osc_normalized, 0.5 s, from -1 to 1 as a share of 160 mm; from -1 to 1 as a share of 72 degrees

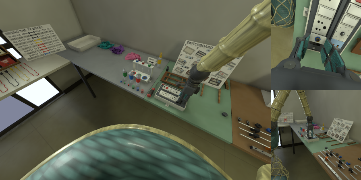R 558 -179 78, -3 -3 -100, 97 -24 -2, 43. Base. Camera 123 24 602, 60 20 -77, 31 -95 0

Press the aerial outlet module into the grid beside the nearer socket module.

[-0.005, -0.003, -0.012, 0.010, -0.009, 0.000, 0.40, 0.000, 0.000, 0.000]
